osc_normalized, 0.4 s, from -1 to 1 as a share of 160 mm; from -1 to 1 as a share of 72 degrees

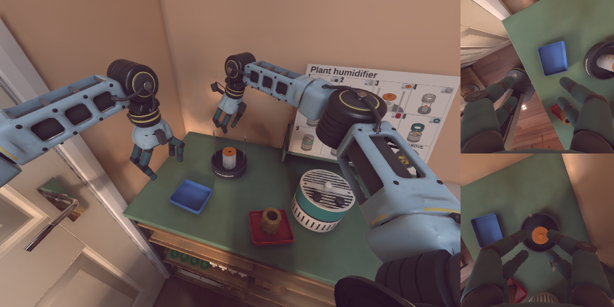R 664 -243 1047, 24 12 -96, 47 -88 0, 28, tips 19 -22 131, 19 22 131, -19 22 131, -19 -23 131. L 523 -3 1071, 0 0 -100, 45 -89 0, 67, tips 18 41 131, 19 -42 131, -19 -41 131, -19 41 131. Base. Head -23 42. Camera 133 -33 1419, 68 -29 -67, -39 -92 0

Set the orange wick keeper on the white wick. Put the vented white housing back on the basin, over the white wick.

[-0.538, 0.155, 0.070, 0.003, 0.002, 0.044, 0.50, 0.000, 0.000, 0.000, 0.000, 0.000, 0.000, 0.000, 0.000, 0.000, 0.000, 0.000, 0.000, -0.003, -0.004, 0.001, 0.000, 0.000, 0.000, -0.20, 0.000, 0.000, 0.000, 0.000, 0.000, 0.000, 0.000, 0.000, 0.000, 0.000, 0.000, 0.000, 0.000, 0.000, 0.000, 0.000, 0.000]
